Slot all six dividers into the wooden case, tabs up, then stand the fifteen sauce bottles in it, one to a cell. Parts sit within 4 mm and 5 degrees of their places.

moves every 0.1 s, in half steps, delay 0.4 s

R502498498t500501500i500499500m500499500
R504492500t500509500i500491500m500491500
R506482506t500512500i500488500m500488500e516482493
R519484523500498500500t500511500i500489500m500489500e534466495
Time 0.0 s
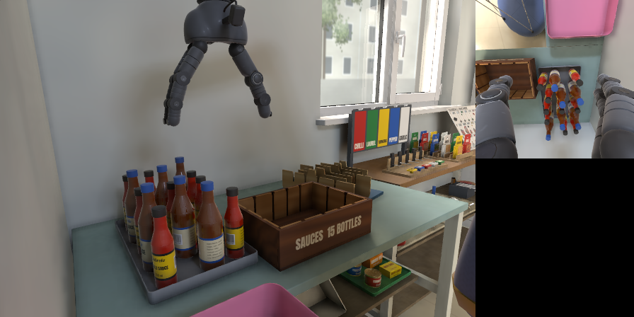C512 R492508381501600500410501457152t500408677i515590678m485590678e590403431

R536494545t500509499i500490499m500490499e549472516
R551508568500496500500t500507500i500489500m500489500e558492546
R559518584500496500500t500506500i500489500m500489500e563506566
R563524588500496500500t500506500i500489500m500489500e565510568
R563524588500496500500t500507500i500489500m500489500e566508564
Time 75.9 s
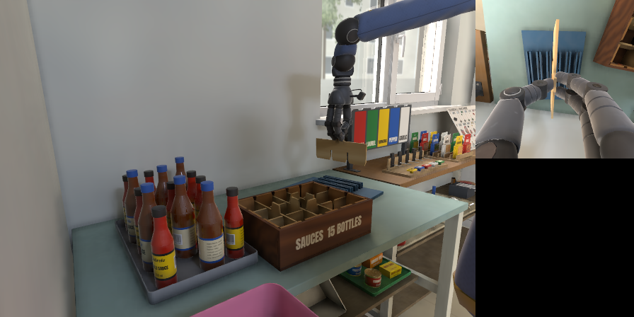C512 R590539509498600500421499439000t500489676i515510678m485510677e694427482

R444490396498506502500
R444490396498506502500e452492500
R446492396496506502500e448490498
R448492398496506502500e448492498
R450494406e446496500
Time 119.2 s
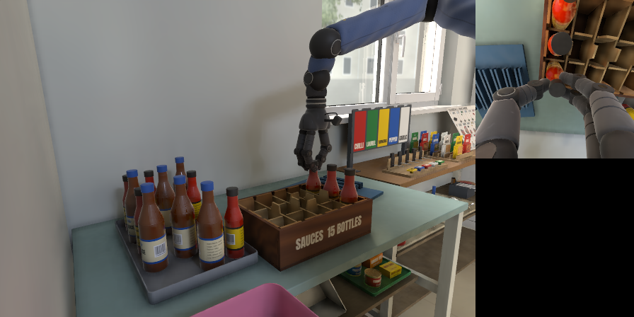C512 R558557470499600499419498441013t500482675i515517677m485518677e658432497

Rt500497500i500503500m500503500
Rt500497500i500504500m500504500
Rt500495500i500506500m500506500
Rt500493501i500506501
Rt500492501m500504500
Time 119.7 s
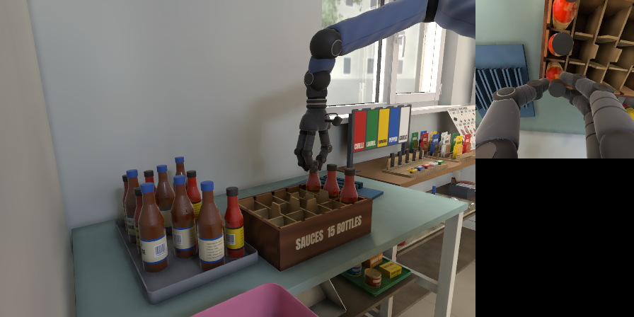C512 R559557470498600499419498441017t500479675i515519677m485519677e658432497

Rt500494502i500503501
Rt500499501m500502501
hold
hold
Rt500501500
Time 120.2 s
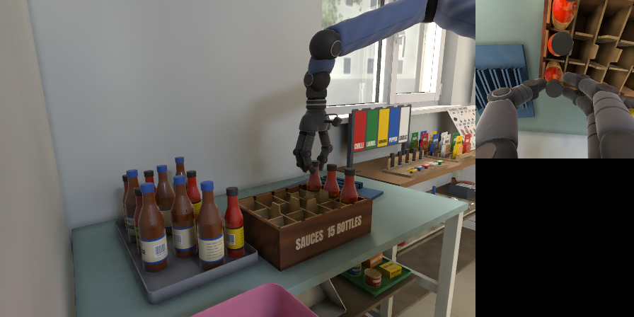C512 R558557470498600499419498441032t500471676i515525678m485526677e658432497

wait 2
R500484498t500498500i500503500m500502500
R500464498
R498436496
R492418494500498500500i500501500e513464481
R470422493500492500500e489458476
R444444490500486500500e455466480
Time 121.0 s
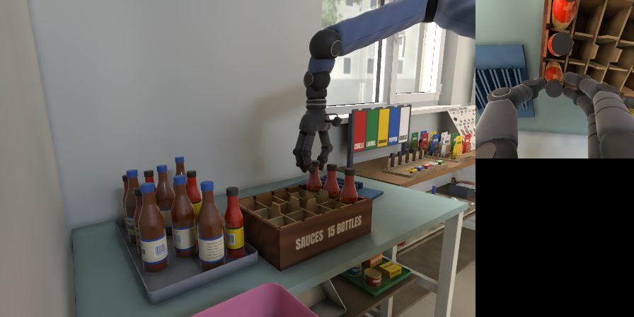C512 R558555470498600499419498441035t500470677i515528678m485528678e659431496

R413468487502480498500e419474481
R395482486502476498500e397482480
R387490482502474500500e393488478
R387488482502474502500e395490474
R389488482502474502500e395492470
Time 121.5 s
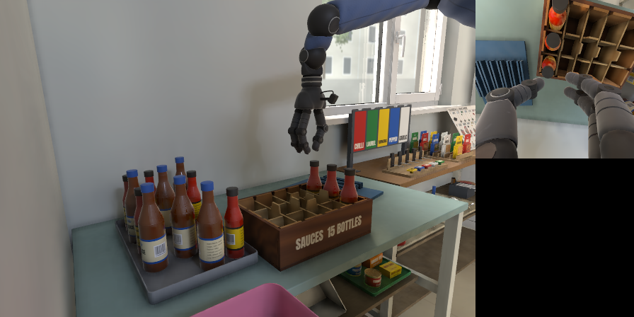C512 R550539469498600499423498436037t500469677i515529678m485529678e651421491

R389488484502472500500e395496466
R387488484502472500500e396498462
R385488482502474502500e396500456
R387490482502474502500e400502454
R387490484502474502500e398506448
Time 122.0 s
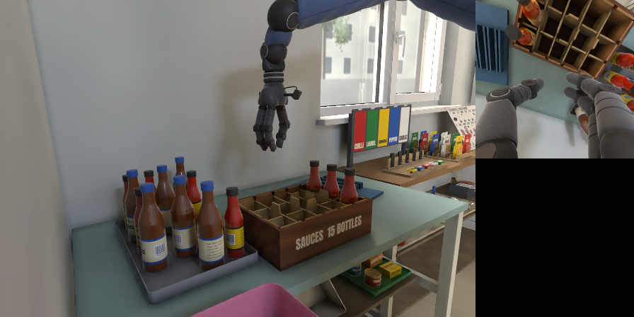C512 R521536465500600499441499420037t500469677i515529678m485529678e622417482

R389488484502474502500e398508444
R387488484502474502500e398512438
R391490484502474502500e399514434
R399494486502476500500
R421506487502480502500
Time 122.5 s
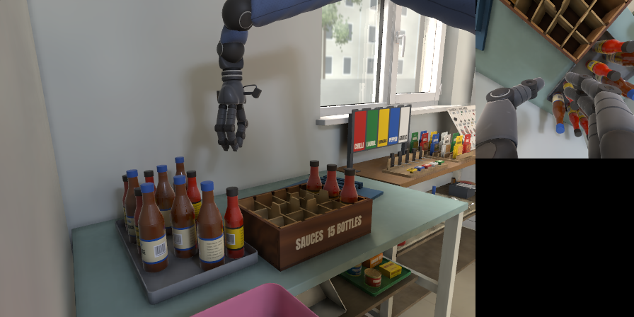C512 R490534461500600500462500407037t500469677i515529678m485529678e595417468

R448522492502488502500
R476528497500494502500
R492522498
R500512498
R500506496
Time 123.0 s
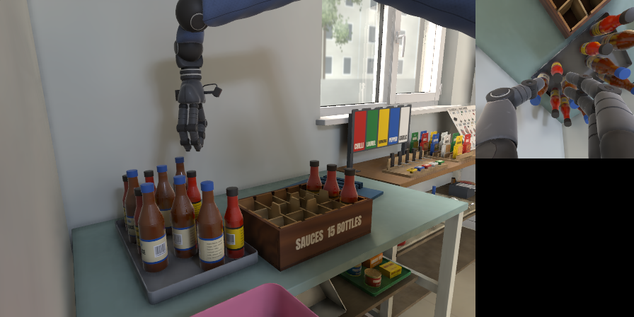C512 R465534458501600500482500402037t500469677i515529678m485529678e574421453

hold
hold
hold
hold
hold
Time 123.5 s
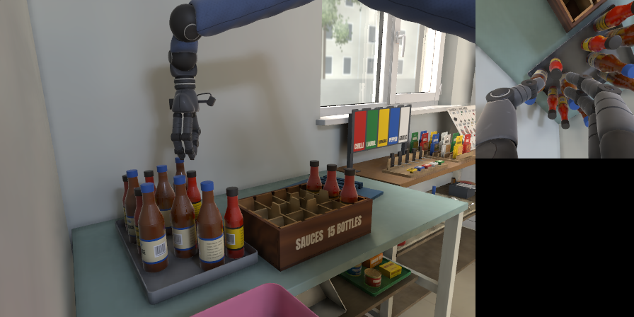C512 R463539458500600500484500401037t500469677i515529678m485529678e572424454

R502510496
R502526496
R502546498
R502558498
R502560498e482536511
R500552496t500505500i500495500m500495500
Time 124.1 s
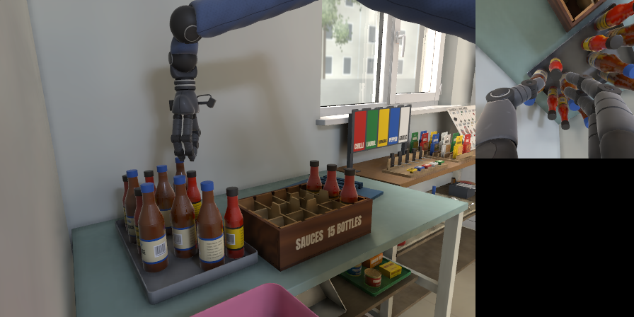C512 R463542458500600500484500401037t500469677i515529678m485529678e572425455

R500534496t500513500i500488500m500487500
R502522498i500488500
R502510498t500502499i500499499m500498499
R500504498t500507497i500495498m500495498
Rt500516492i500489495m500488494
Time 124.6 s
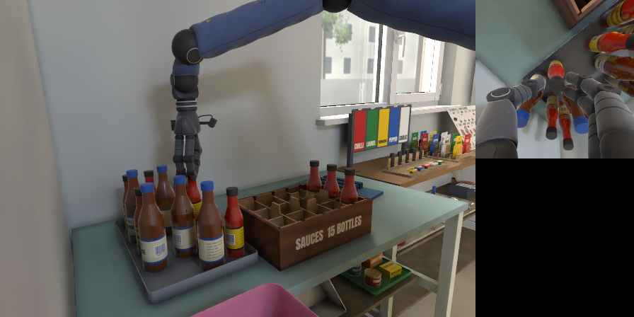C512 R463556458500600500484500401029t500474677i515525678m485525678e570433458

Rt500522490i500483493m500483493
Rt500515494i500488496m500486495
Rt500515494i500488496m500486495
R500494498
R500482496
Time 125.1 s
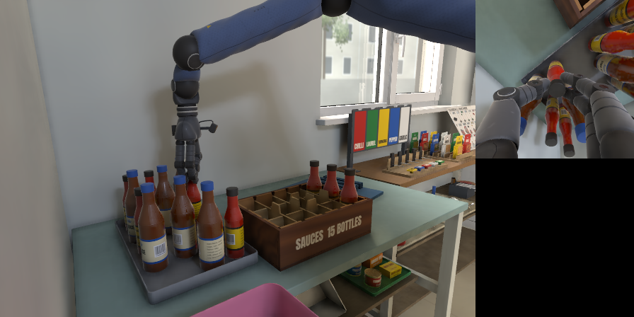C512 R463558458500600500484500401014t500482675i515518677m485519677e569434459

R502464496
R504434496t500518492i500486494m500484494
R510410494t500520491i500484494m500481493
R532402489t500523489i500482493m500479492e532444489
R555410484e550440500
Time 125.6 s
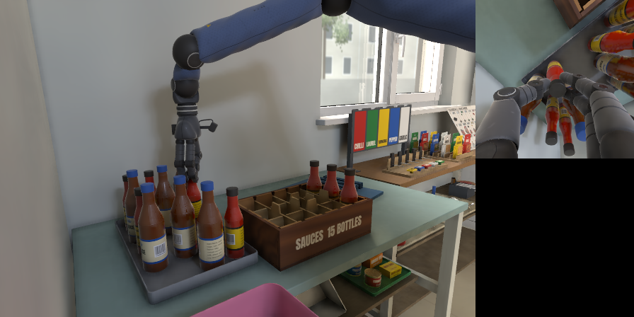C512 R463554458500600500484500401014t500482675i515518677m485519677e570432458

R581434477e569448521
R597460474e577462535
R605474472e582470541
R607480472e584476539
R607478470e583478537
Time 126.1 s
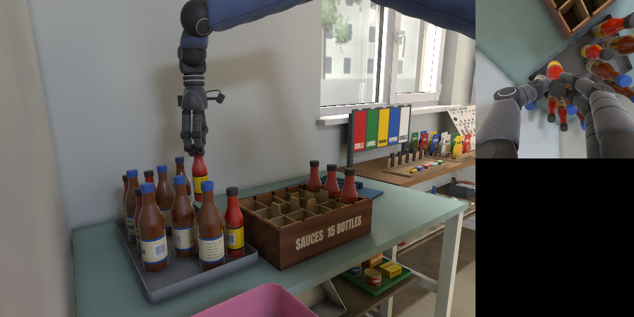C512 R474534455500600501484500401013t500482675i515517677m485519677e583417459

R609480470e585482535
R609480470e585484531
R609482470498498496500e585486529
R609480470e587488527
R609480470498500498500e589490525
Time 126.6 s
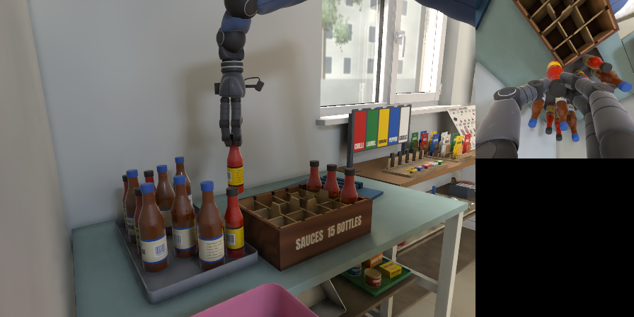C512 R502529448499600501484501401013t500482675i515517677m485519677e607409469

R609480470e591492523
R607478470498500498500e591492519
R609480470e591496517
R607480470498500496500e593498514
R603484472e589502513
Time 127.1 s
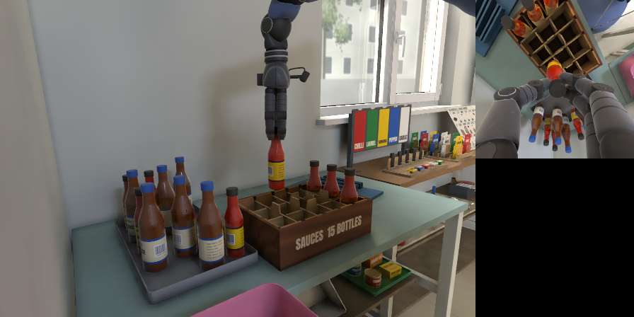C512 R531524442499600500484500401013t500482675i515517677m485519677e632405476

R593492474e581506513
R569512479498500498500e555514516
R542532486e523522519
R520534491e505522518
R506524496e498516512
